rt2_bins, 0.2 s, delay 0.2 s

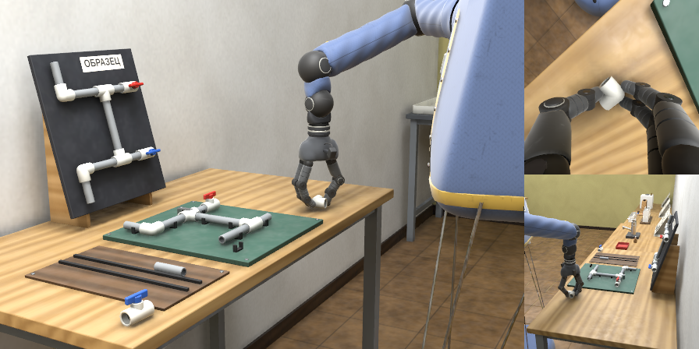R 486 -446 24, 0 0 -100, 82 58 0, 27, tips 0 -25 176, 15 24 178, -15 24 178. Base. Camera 129 1412 514, 26 -94 -22, -96 -26 -1

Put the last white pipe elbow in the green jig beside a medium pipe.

0 136 153 146 128 128 128 235 128 128 128 128 128 128 128 128 128 128 128 128
